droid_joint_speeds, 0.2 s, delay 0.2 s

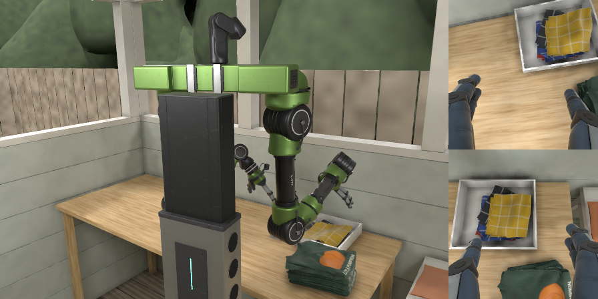R joints 24 -5 131 48 -108 81, 467 -290 1043, 47 -6 -88, -6 -100 4, 126, tips 0 -75 146, 12 74 147, -12 74 146. L joints -31 -9 136 29 -96 100, 394 3 1043, 47 -6 -88, -35 -93 -13, 126, tips 0 75 145, 12 -74 147, -12 -74 146. Torso joints 707. Base. Camera -1048 -639 1659, 84 49 -25, 50 -87 -2

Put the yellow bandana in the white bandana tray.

done
